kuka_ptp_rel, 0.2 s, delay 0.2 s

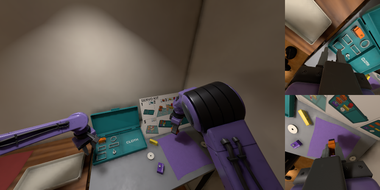R joints 142 -11 -25 97 47 -63 -54, 520 -343 921, 0 1 -100, 63 -78 0, 19. L joints 122 37 53 98 -41 -85 113, 521 179 912, 0 0 -100, 63 -77 0, 29. Torso joints 682. Base. Camera 139 -25 1426, 85 -21 -47, -24 -97 0

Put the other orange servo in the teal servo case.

R: GRIP(0.2)
SET_base({forward -0.3, left 0.0, turn_left 3.92})
